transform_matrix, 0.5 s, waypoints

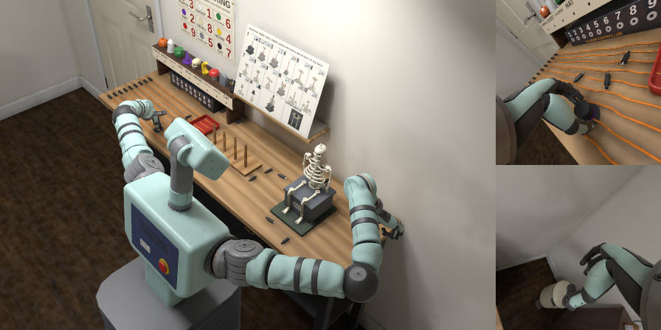R 490 -399 266, 0 0 -100, 42 -91 0, 28, tips 13 11 91, 13 66 92, 5 37 62. L 449 760 27, 18 -11 -98, -49 -87 0, 43, tips 13 -11 104, 20 -67 105, 5 -67 105. Base. Camera -435 -796 1409, 50 54 -68, 74 -68 1
right matrix: 0.907 0.421 -0.003 0.490 0.421 -0.907 0.003 -0.399 -0.001 -0.004 -1.000 0.266; gripper: 0.028; thumb: 0.013 0.011 0.091; index: 0.013 0.066 0.092; middle: 0.005 0.037 0.062
left matrix: 0.852 -0.491 0.184 0.449 -0.479 -0.871 -0.107 0.760 0.213 0.003 -0.977 0.027; gripper: 0.043; thumb: 0.013 -0.011 0.104; index: 0.020 -0.067 0.105; middle: 0.005 -0.067 0.105
base: 0.000 0.000 0.000

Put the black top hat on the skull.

right matrix: 0.907 0.421 -0.002 0.490 0.421 -0.907 0.004 -0.400 0.000 -0.004 -1.000 0.266
left matrix: 0.852 -0.490 0.185 0.449 -0.479 -0.872 -0.107 0.760 0.213 0.003 -0.977 0.027; gripper: 0.030; thumb: 0.013 -0.018 0.104; index: 0.020 -0.060 0.105; middle: 0.005 -0.060 0.105
